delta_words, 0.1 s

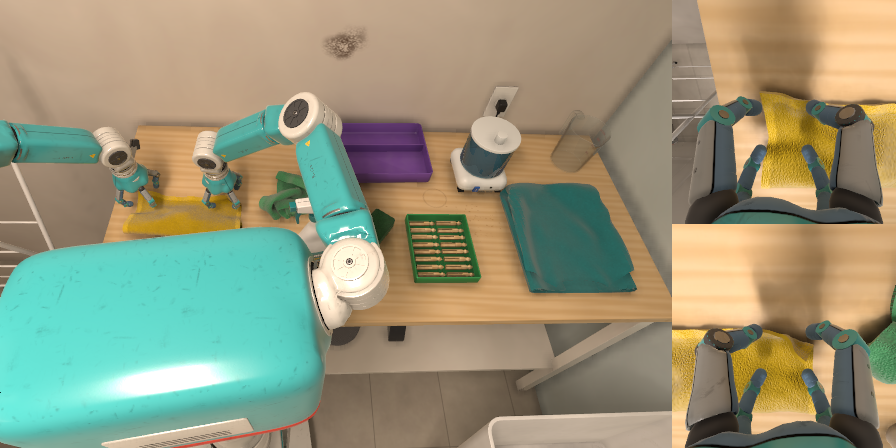R -238 946 714, -1 99 16, 72 12 -68, 66, tips 0 -39 123, 39 0 123, 0 40 123, -39 0 123. L -454 947 709, 0 99 15, 69 -11 71, 66, tips 0 40 123, 40 0 123, 0 -39 123, -40 0 123. Base. Camera 992, 6 83 56, 100 -7 0

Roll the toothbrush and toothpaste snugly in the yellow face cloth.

R right 4 up 24 near 29 tipnear 2 tipright 1 close 1t500499500i500500500m500499500r500500500 L left 2 up 24 near 30 tipnear 2 open 1t500500500i500500500m500500501r499500500 B500500500
